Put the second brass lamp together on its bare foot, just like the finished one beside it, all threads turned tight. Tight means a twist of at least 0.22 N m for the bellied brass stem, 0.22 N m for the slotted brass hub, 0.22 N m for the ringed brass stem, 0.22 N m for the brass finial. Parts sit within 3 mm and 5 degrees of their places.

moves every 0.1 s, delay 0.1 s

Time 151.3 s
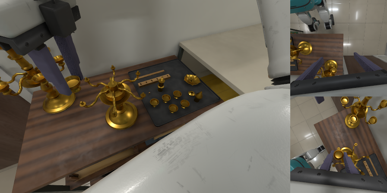C551 R455551299483599504520500598040e538489319 L394540278500600500415500448128e389486204 E468552

hold
R494514501
R489526502
R491526502499499501500
R495518501
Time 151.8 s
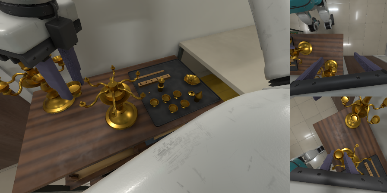C551 R453557299483599503521500598040e536491320 L394540278500600500415500448128e389486204 E468552

R499514501
R500512500
R500508500
R500504500
R500502500
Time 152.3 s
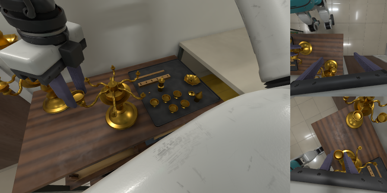C551 R452564299482598502520501598040e535495322 L394540278500600500415500448128e389486204 E468552

R500503500
hold
hold
R500500500
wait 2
R500504500
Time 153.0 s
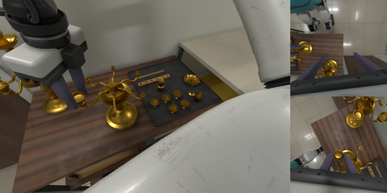C551 R452566300482598502520501598040e535495322 L394540278500600500415500448128e389486204 E468552

R500507500500500500513e499498499
R500505500e499498498
Re499499499
hold
hold
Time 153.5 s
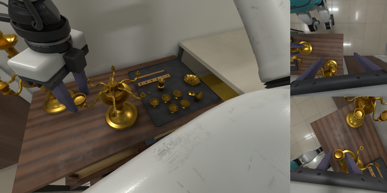C551 R452568300482598502520501598053e535495322 L394540278500600500415500448128e389486204 E468552

hold
hold
R501482501500501500500
R503465502500504500500
R509460504498512500500
R518466509495521500500
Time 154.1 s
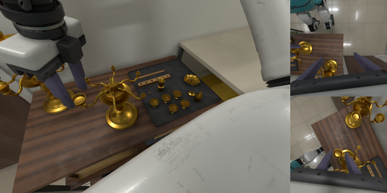C552 R452560300482598503522501597053e536492321 L394540278500600500415500448128e389486204 E468552

R528479515492533500500
R537492519490544500500
R541498521489550500500e545496499
R543500522489552499500e545497496
R543500522489552498500e543500495
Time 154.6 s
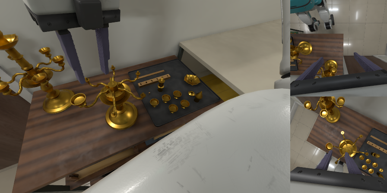C552 R469550308482598500578514560053e555488320 L394540278500600500415500448128e389486204 E468552

R543500522488553498500e542502494
R543500522489553497500
R543500522489552496500
R543501523489552496500
R542505522490551496500
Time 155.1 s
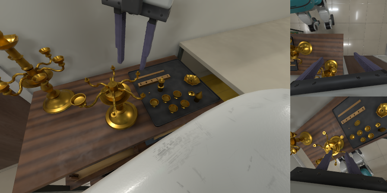C551 R490550319483598496595516473053e578490316 L394540278500600500415500448128e389486204 E468552

R536517518492543496500e528521498
R527531514493533497500e522524501
R516547510496521497500
R508558505499510498500
R503563501e504527511
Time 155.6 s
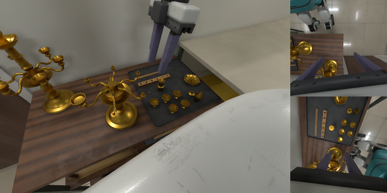C552 R509563329484598493544501410053e593501315 L394540278500600500415500448128e389486204 E468552

R501564500500500500500e502532513
R500562500e499530512
R500559500e499528510
R500547500e496522508
R500534500
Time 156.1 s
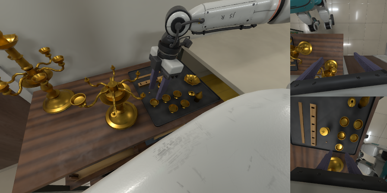C551 R510598329484598493542500409053e593517321 L394540278500600500415500448128e389486204 E468552

R500518500
hold
hold
hold
R500508500
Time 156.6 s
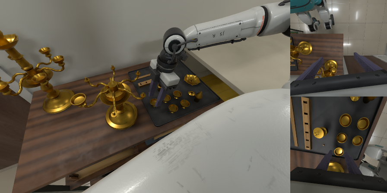C551 R510607329484598493542500409053e592521323 L394540278500600500415500448128e389486204 E468552

R500515500
R501515500e500511502
R500511500e502510501
R500506500e499506501
R500502500
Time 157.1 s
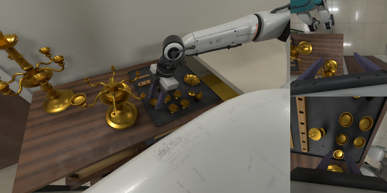C551 R510613329484598493542500409053e592524323 L394540278500600500415500448128e389486204 E468552

hold
hold
R500500500500500500460
R500500500500500500460
R500500500500500500460
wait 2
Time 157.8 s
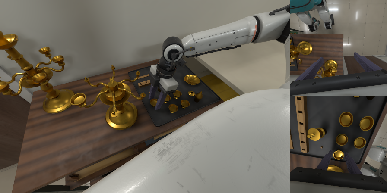C551 R510614329484598493542500409047e592524323 L394540278500600500415500448128e389486204 E468552

R500500500500500500461
R500497500
R500485500
R499473500
R500467499
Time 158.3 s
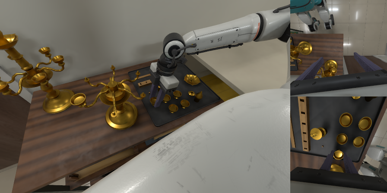C552 R510609329484598493542501409038e593524323 L394540278500600500415500448128e389486204 E468552

R500465500
R500465500
R499465500
R499462500e499486497
R497458500e498482497
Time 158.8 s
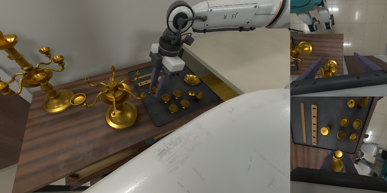C551 R510590328484598493542501409038e595519321 L394540278500600500415500448128e389486204 E468552

R495456500500499500500
R493457499500498500500
R491460499499498500500
R489463500500497499500
R486466500500496499500
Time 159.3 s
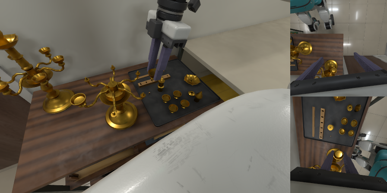C551 R507569328484598493544500410038e592510320 L394540278500600500415500448128e389486204 E468552

R483468499500496500500
R480470499500496501500
R478473499500495500500
R475476498500494500500e472481501
R471478498500493500500
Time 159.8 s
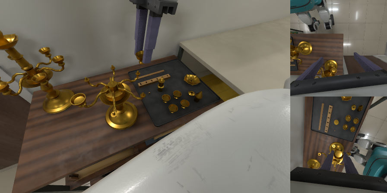C551 R496550328486599491553500415038e580501322 L394540278500600500415500448128e389486204 E468552

R469481498501493500500
R467485498501493501500
R464489498500492501500
R462493498500491500500
R460496498500490500500
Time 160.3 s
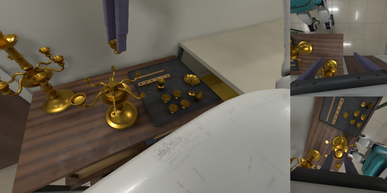C551 R478541327487599489565499424038e561493323 L394540278500600500415500448128e389486204 E468552

R458500498501490501500
R457505498501490501500
R457508497500490501500
R461512497500491501500
R467516498500493501500
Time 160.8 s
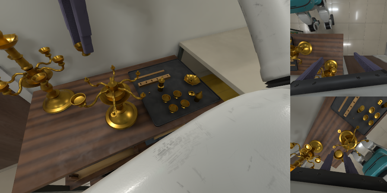C551 R455543326490599486578499438038e536494322 L394540278500600500415500448128e389486204 E468552

R480518500501496501500
R492518501501498501500
R498511500
hold
hold
